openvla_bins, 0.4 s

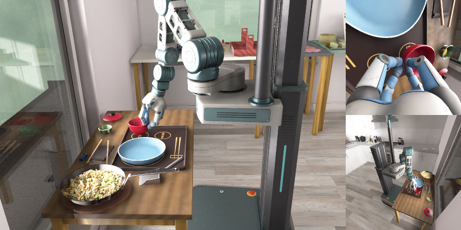R -111 41 1491, -29 84 46, -46 -54 70, 5, tips 0 -13 156, 10 0 157, 0 10 158, -12 0 157. Base. Camera 693, -4 -92 -40

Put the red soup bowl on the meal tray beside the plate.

129 137 130 128 128 128 0 128 128 128 128 128 128 128 128 128 128 128 128 128 128 128
